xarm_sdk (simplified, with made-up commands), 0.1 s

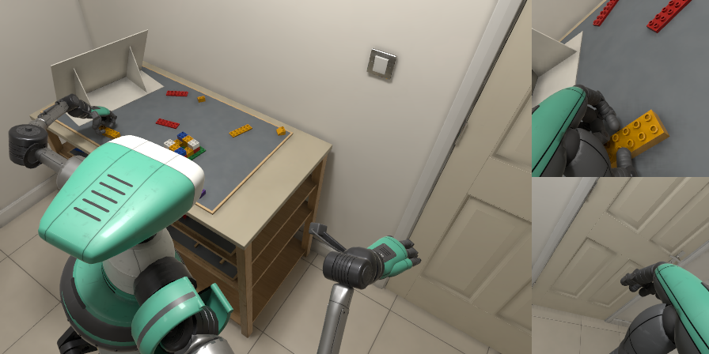R 469 -356 330, 27 0 -96, 96 1 27, 96, tips 15 -12 123, 21 106 124, 4 106 125, -13 107 122, -28 104 102. L 204 794 29, 1 0 -100, -90 -44 -1, 12, tips 17 -28 106, 18 -66 107, 6 -43 75, -10 -40 67, -22 -40 60. Base. Camera 0 -565 1071, 41 55 -73, 82 -58 2
right.set_servo_cartesian([469.1, -355.7, 330.0, 164.2, 0.2, 90.8])
right.set_gripper_position(850)
right.move_thumb(15.0, -12.0, 123.1)
right.move_index(21.1, 105.6, 124.2)
right.move_middle(4.0, 106.3, 125.3)
right.move_ring(-12.5, 106.7, 121.6)
right.move_little(-28.1, 104.4, 102.2)
left.set_servo_cartesian([204.1, 793.7, 28.6, -179.6, 0.1, -63.6])
left.set_gripper_position(107)
left.move_thumb(17.5, -27.7, 106.3)
left.move_index(17.7, -66.1, 107.5)
left.move_middle(6.3, -43.5, 74.7)
left.move_ring(-9.9, -40.3, 66.5)
left.move_little(-21.5, -39.5, 59.7)
base.move(0.0, 0.0, 0.0)

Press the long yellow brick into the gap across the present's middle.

right.set_servo_cartesian([469.3, -355.9, 329.9, 164.2, 0.2, 90.7])
left.set_servo_cartesian([203.7, 793.8, 24.0, -179.6, 0.2, -63.6])
left.set_gripper_position(108)
left.move_thumb(17.5, -27.6, 106.3)
left.move_index(17.7, -66.2, 107.5)
left.move_middle(6.3, -43.5, 74.8)
left.move_ring(-10.0, -40.1, 66.9)
left.move_little(-21.3, -39.5, 59.7)
